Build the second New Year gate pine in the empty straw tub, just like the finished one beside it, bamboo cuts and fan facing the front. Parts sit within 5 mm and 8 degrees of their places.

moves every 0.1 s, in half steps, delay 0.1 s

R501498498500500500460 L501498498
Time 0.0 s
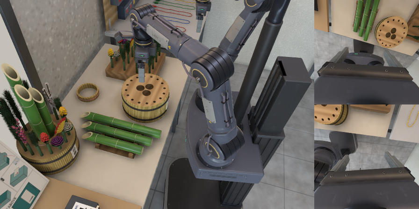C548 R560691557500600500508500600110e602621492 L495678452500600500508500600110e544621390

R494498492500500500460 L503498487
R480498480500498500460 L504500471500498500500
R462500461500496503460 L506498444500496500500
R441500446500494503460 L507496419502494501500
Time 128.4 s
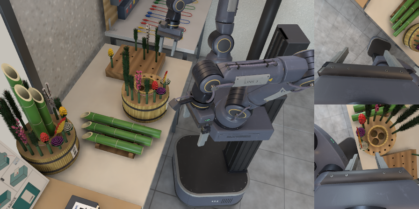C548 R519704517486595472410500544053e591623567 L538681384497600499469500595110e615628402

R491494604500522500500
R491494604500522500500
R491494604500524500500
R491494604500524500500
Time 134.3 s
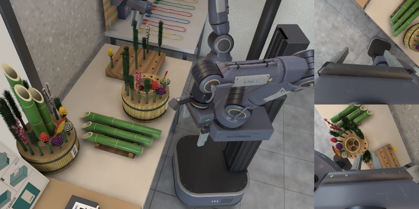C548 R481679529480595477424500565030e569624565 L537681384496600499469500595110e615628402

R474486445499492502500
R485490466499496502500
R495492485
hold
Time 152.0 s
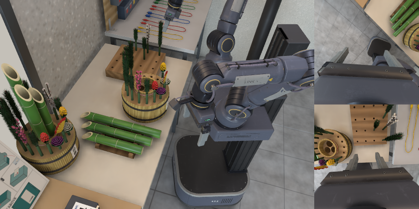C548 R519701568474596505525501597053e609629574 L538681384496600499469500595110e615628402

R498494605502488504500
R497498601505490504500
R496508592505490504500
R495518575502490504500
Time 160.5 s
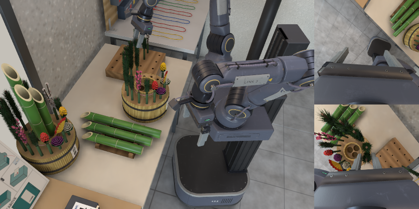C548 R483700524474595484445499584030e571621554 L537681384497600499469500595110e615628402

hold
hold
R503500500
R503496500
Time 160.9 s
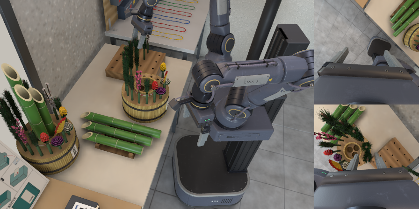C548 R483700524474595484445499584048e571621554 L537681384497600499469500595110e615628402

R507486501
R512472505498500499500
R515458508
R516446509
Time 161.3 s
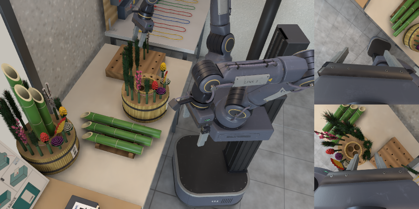C548 R485696524474595483445500584048e572621555 L537681384497600499469500595110e615628402

R519434512
R517434523501504498505
R511448545501512496500
R501476565501518493500
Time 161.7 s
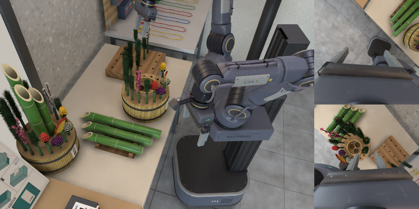C548 R488683528475595484447500585048e577621559 L538681384497600499469500595110e615628402

R494512583502520491500
R490538590502522491500
R489548591502522491500
R490548593502520491500
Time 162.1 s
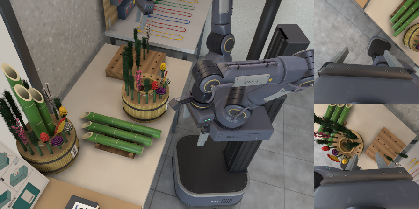C548 R486686546479597489461502592053e577621560 L537681384497600499469500595110e615628402

R489546591504520493500
R489546591502520494500
R490546590501520493500
R488548593502520491500
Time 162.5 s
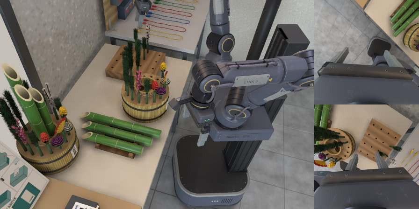C548 R484697566483598493475502597053e570622559 L537681384496600499469500595110e615628402

R489548591504520493500
R489548591504522493500
R490546590502522491500e436526500
R489548591502520491500e432532504
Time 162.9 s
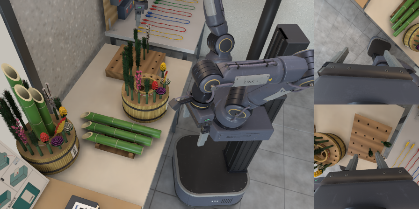C548 R481707585489599497491502600053e559626559 L537681384496600499469500595110e615628402

R490546590502520494500e437538514
R491548586502520494500e442542521
R493552574502518494500
R494554556502514494500
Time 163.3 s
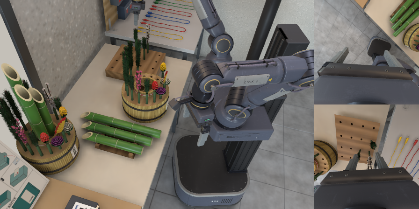C548 R478718604494600500506501600053e545634561 L537681384496600499469500595110e615628402

R498544530501510496500
R501528511
R500512503
hold
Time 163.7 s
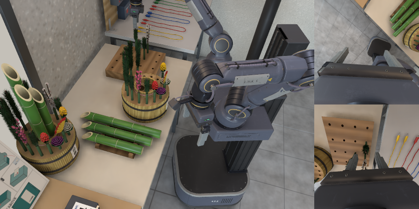C548 R478726610497600500512500599053e537640565 L537681384497600499469500595110e616628402

hold
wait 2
R504498498
R503498497
hold
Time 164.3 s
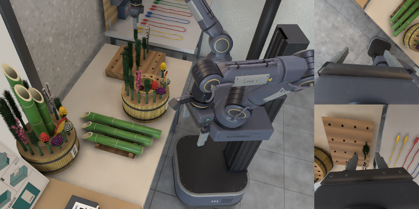C548 R478727610497600500512500599053e537640565 L537681384497600499469500595110e615628402

hold
R503498500
hold
R503504500
R501516498
R500532500
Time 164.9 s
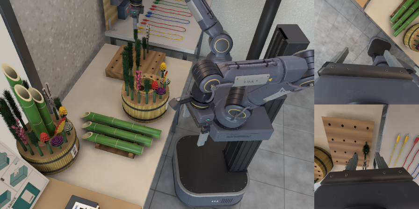C548 R478727610497600500512500599053e537640565 L537681384497600499469500595110e615628402

R500548500
R500552500
R500542500500500503500
R500530500
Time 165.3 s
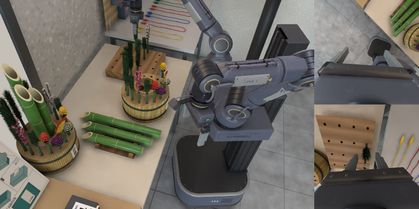C548 R477737610497600500512500599053e534644566 L537681384497600499469500595110e615628402

hold
R503502500
R503498500500500500474
hold
hold
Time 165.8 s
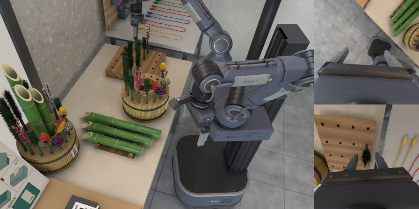C548 R477740610496600500512500599053e533645566 L537681384497600499469500595110e615628402

hold
hold
hold
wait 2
R501486498
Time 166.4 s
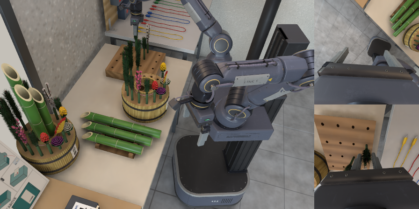C548 R477740610496600500512500599030e533645566 L537681384497600499469500595110e615628402

R501470498
R502452501
R502438501
R501428498
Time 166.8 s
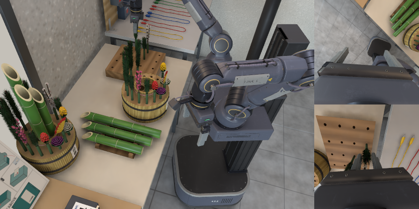C548 R477735610496600501512500599030e535643566 L537681384497600499469500595110e615628402

R502416494500502500500
R506416478500504500500
R507420458500506500500e528468471
R511436433500510500500
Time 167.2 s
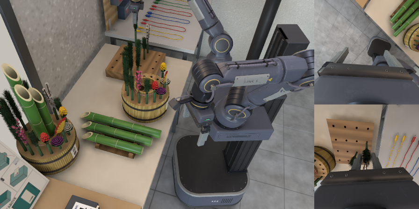C548 R477716607496600501514500599030e542635562 L537681384497600499469500595110e615628402

R511452411500510500500
R512458401500510500500
R514462403498510499500
R517468405498510499500
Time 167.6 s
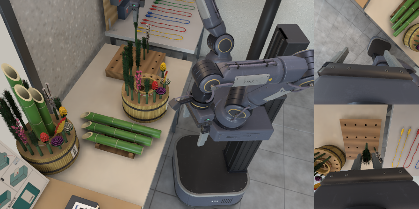C548 R479706591496600501521500598030e550629556 L537681384497600499469500595110e615628402

R521470404500510500500
R528470402500510500500
R533474401498510499500
R539480407498510499500
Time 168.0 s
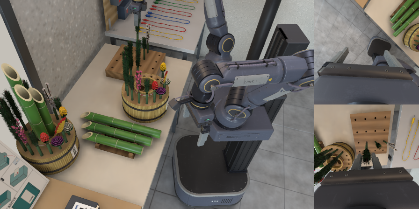C548 R483700570496600502528500596030e560624551 L537681384497600499469500595110e615628402

R546484405500510500500
R554488409500510500500e551486502
R555492413498510499500e546490506
R558496415498510499500e543494514
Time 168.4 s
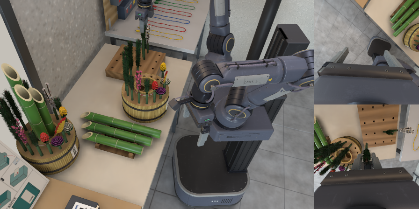C548 R492696549496600502535499594030e571620551 L537681384497600499469500595110e615628402

R563498417500510500500
R560498422500510500500
R556500430498510499500
R542500446
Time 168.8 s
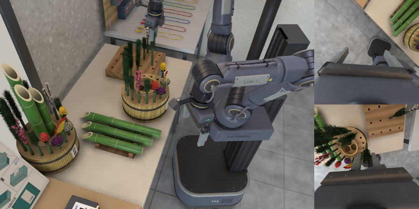C548 R505696531496600502542499591030e579620554 L538681384497600499469500595110e615628402

R528498466498504499500
R515498483
hold
hold
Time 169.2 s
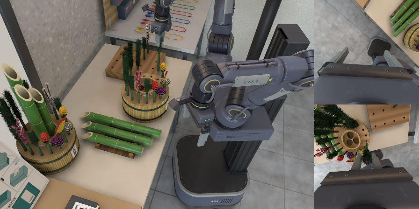C548 R511696522497600502545500589030e581620556 L538681384497600499469500595110e615628402

hold
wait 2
R500500503
hold
hold
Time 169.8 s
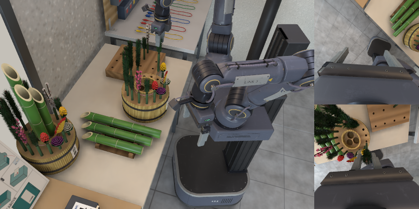C548 R511696523497600502545500589030e581620555 L538681384497600499469500595110e615628402

hold
R503514503
R502530501
R503544500
R503554500
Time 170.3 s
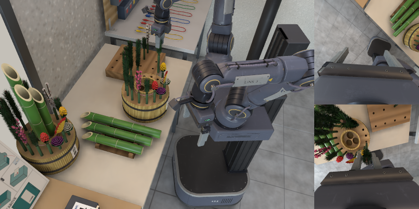C548 R511699523497600502545500589030e580619555 L538681384497600499469500595110e615628402

R503554503
R502550501
R502548501
R502548501
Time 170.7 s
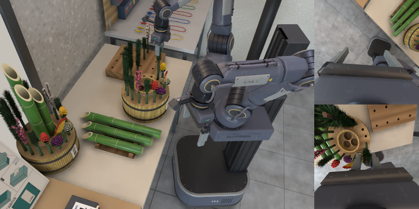C548 R511711523497600502545500589030e577619551 L538681384497600499469500595110e615628402

R502542501
R502532501
R502518501
hold
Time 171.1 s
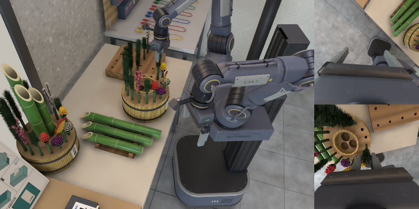C548 R511720523497600502545500589030e574619547 L537681384497600499469500595110e615628402

hold
R502498501499500502510
R502498501500500500509
hold
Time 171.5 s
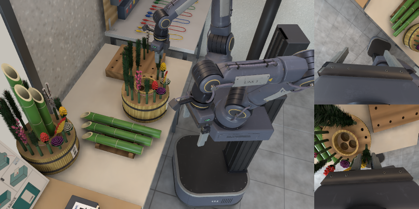C548 R511721523497600501545500589030e573619546 L537681384497600499469500595110e615628402

hold
R503498503
R503488503
R503474500
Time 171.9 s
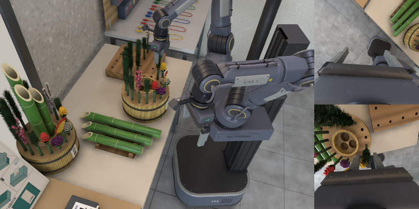C548 R511721523497600502545500589039e573619546 L537681384497600499469500595110e615628402

R503460500
R504448501
R504436501
R502428504500500503513
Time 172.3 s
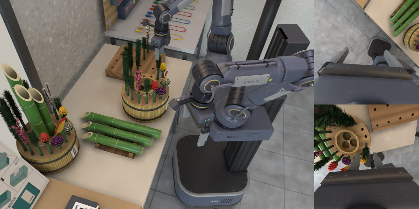C548 R512713523497600502545500589039e577619550 L537681384497600499469500595110e615628402

R496438523503504508500
R489456549506506511500
R484492573508506512500
R479520588509508514500
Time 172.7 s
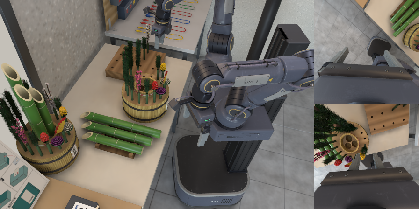C548 R510700529491599505548500588051e583621561 L538681384497600499469500595110e615628402

R476534594509508514500
R478536592508506515500
R479536591508506515500
R479536591509506514500
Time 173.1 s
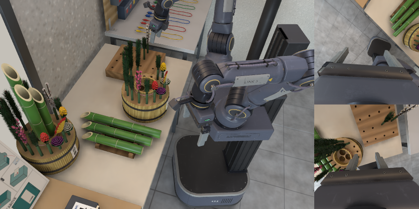C548 R505706547483598511552500586052e585622564 L537681384497600499469500595110e615628402

R477536589509508514500
R477536589509506514500
R479536591509506514500
R479538588509506514500e471494469
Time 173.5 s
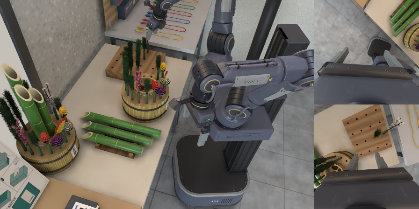C548 R500714566474595518556500583052e584622564 L538681384496600499469500595110e615628402

R478540577509506514500e456494459
R480542562508506512500e445496460
R487540539503504508500
R491532519502502504500
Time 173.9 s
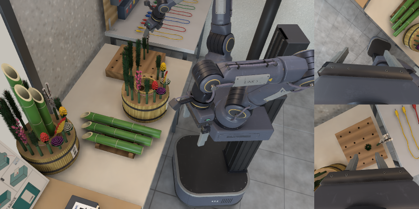C548 R496723583466591525560500580052e575621557 L538681384496600499469500595110e615628402

R498516506
hold
hold
hold
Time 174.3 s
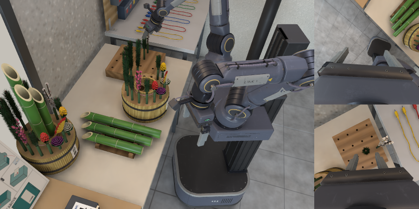C548 R494728586465590526560500580052e570621554 L537681384497600499469500595110e615628402

R502500501
hold
R499506502
R493516505
R486532509
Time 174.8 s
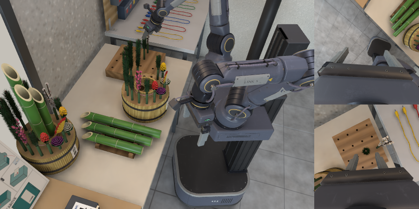C548 R494729586465590526560500580052e567622554 L538681384497600499469500595110e615628402

R482544514
R484546515
R487538512
R492522506
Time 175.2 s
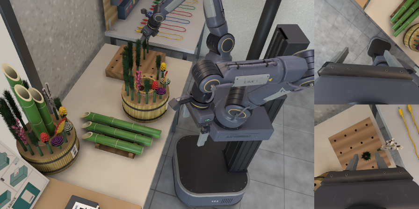C548 R490738589465590526560500580052e558625553 L537681384497600499469500595110e615628402

R497508503
hold
hold
R503498500500500500475
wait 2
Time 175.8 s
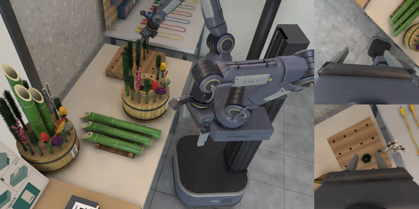C548 R489740589465590526560500580052e554626554 L537681384497600499469500595110e615628402

hold
hold
hold
hold
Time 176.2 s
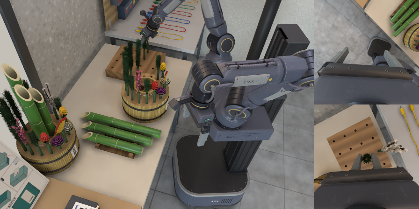C548 R489740589465590526560500580029e554626554 L537681384497600499469500595110e615628402

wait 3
R503486500
R503472500
R502454501
R502440501
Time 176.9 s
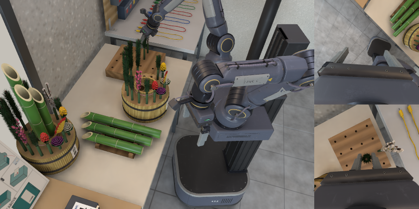C548 R489736589465590526560500580029e557625554 L537681384497600499469500595110e615628402

R502424501
R503418497500498500500
R501420477502486501500
R501430456502472501500
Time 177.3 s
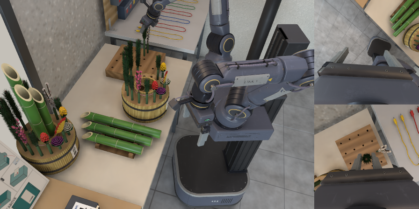C548 R489720588464590526559500581029e570622557 L537681384497600499469500595110e615628402

R501448432500464500500
R503466415500462500500
R504476405500462500500
R505480400500462500500
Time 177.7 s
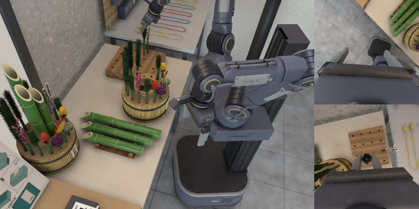C548 R490709570458590514533500595029e584622565 L538681384497600499469500595110e615628402

R505482400500462500500
R505482400500462500500
R505482403500464500500
R505482403498462499500
